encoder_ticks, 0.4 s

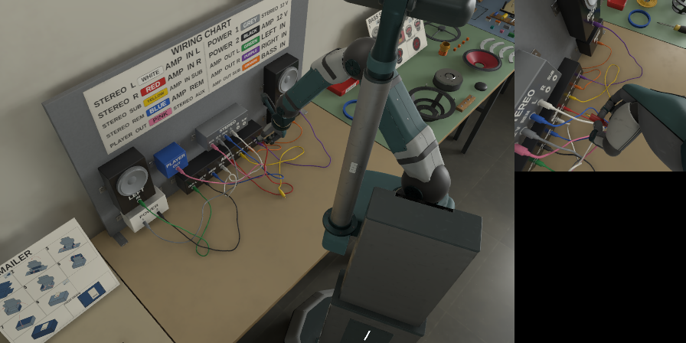R joints -66 39 109 15 107, 262 517 231, -36 61 -71, 67 -36 -65, 0, tips 18 35 106, 19 55 108, 7 45 63. Torso joints 803. Base. Camera -711 147 1326, 60 23 -77, 36 -93 0
1299,2488,3291,2217,3271,0,18,35,106,19,55,108,7,45,63,803,0,0,2048

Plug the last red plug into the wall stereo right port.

1311,2601,3113,2302,3311,0,19,46,100,22,44,101,7,45,63,803,0,0,2048
